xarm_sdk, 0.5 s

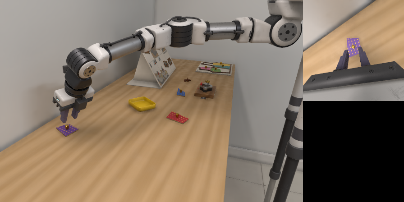R 807 472 860, 46 -12 -88, -24 -97 1, 30. Base. Camera 259 989 1217, 40 -83 -39, -90 -44 2
arm.set_servo_cartesian([807.4, 472.0, 860.1, 179.1, -28.1, -13.3])
arm.set_gripper_position(229)
base.move(0.0, 0.0, 0.0)

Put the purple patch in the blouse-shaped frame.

arm.set_servo_cartesian([828.6, 468.0, 824.1, 179.2, -28.6, -13.3])
base.move(-0.1, -0.2, 0.0)
